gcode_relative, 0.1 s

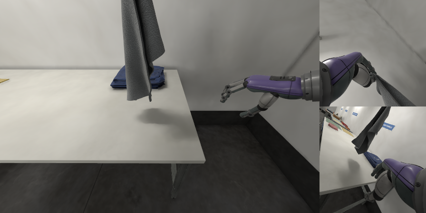R 471 -239 948, 24 24 -94, 66 67 34, 56, tips 15 12 124, 21 82 126, 4 82 125, -13 83 122. L 590 73 1322, 67 -47 -58, -47 33 -82, 0, tips 14 -44 121, 21 -57 125, 4 -57 125, -13 -53 122. Base. Head 0 40. Camera 210 0 1167, 76 0 -64, 0 -100 0

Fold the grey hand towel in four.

T1 G91 G1 X0.0 Y0.0 Z0.0 A0.0 B0.0 C0.0 S55.7
